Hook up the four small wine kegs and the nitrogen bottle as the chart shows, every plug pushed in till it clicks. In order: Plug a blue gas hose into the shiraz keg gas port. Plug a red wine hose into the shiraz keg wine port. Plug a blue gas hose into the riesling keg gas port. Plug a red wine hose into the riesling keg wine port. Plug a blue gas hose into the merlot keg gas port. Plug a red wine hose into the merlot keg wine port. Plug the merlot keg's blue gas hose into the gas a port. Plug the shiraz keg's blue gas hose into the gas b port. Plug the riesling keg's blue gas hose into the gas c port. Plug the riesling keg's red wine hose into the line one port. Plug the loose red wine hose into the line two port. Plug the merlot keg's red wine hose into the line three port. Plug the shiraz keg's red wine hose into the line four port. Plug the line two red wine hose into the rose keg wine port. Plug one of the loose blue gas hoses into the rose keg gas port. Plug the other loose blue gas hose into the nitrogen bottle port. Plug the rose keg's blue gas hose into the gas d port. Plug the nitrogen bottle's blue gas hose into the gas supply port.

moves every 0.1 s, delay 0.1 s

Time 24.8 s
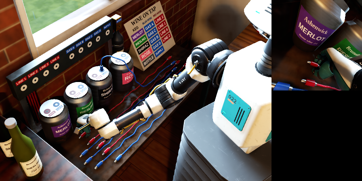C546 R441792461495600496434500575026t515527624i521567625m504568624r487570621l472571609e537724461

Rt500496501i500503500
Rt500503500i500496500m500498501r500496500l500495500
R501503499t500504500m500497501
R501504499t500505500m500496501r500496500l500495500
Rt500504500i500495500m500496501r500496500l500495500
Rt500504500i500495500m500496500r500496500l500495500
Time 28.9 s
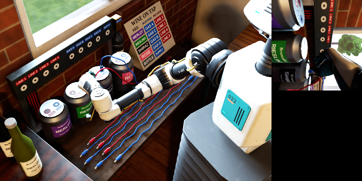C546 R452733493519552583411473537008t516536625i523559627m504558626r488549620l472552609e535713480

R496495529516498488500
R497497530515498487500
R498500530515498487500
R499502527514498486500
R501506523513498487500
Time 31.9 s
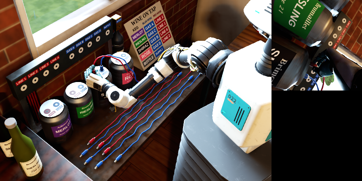C546 R452740514490505599401490490008t515536625i523559627m503558626r488550621l472552609e547703495

hold
R500505499500500501500
R501508499t505538481i496475489m501488495r500498499
R501511499500500502500t506539479m501487494
R501510499500500502500t506539479i496474488
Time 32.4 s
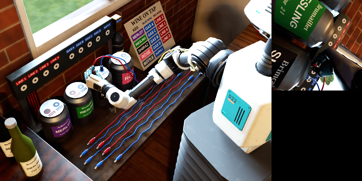C546 R452742514489503599401488490008t514537624i523559627m503559626r488548620l472552609e547705493

R502511500r500499500l500499500
R502511500499501500500
R502511501498501500500
R502510501
hold
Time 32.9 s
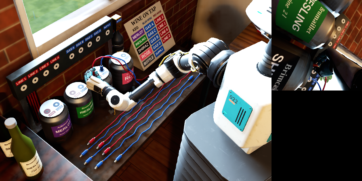C546 R452743514489502599402484490007t510538623i522559627m502561627r488547620l472551609e547707491

hold
R503510501498501501500
R504511501497501504500
R504512501
R503511501
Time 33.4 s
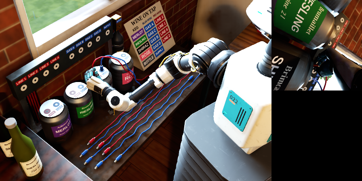C546 R452743514489502599403479490007t509539623i523559627m502563627r488547620l472551609e547708490

R503510501498501498500
hold
hold
R504510502497501501500
R504511502496500504500
R504511502497501503500
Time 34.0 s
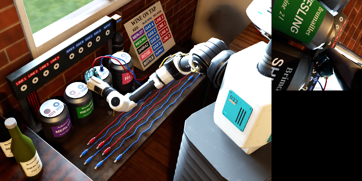C546 R452743514488503599404474489006t508540623i523559627m501564628r488547620l472551609e547709490

R504510502
R504510502498501498500
hold
hold
R502503501499501499500t512532483i497476490m503483493r500499500
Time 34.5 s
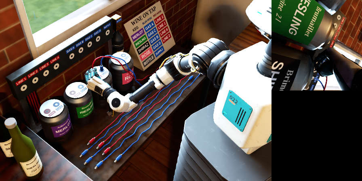C546 R452744514488503599405472489005t507543622i523559627m501565628r488547620l472551609e547709489

R501498500500500500500t510522490i497480492m503484494r500503501l500504500
R500497499t508503499i499494497m503492496r500509501l499509500
R500496499500500498500t507489502i501504499m502499497r500513501l500511500
R500495501499501493500t507488502i500505499l500510500
R500493504498501487500t507489502i500505499m501500498r499509501l500507500
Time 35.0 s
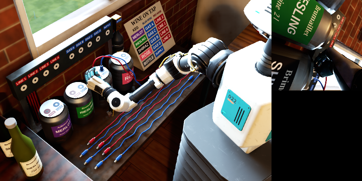C546 R452743514488504599404475490015t513533624i521562626m503564626r488559621l472562609e548707491

R499492505497500484500i500502500m501500499l501504500
R499492503497500485500t500499500m501500500
R499494501498500490500i500499500r500501500
Rt499502500
hold
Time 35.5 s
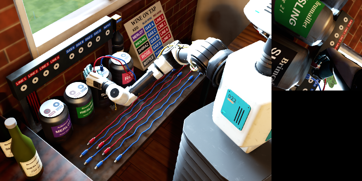C546 R452741516490510599401494490020t515529624i521564625m504564625r487564622l473566609e546698498

hold
hold
Rt500506500i500495500m500495500r500495500l500495500
hold
Rt500506500i500495500m500495500r500495500l500495500
Rt500500499i500498500m500495500r500495500l500495500
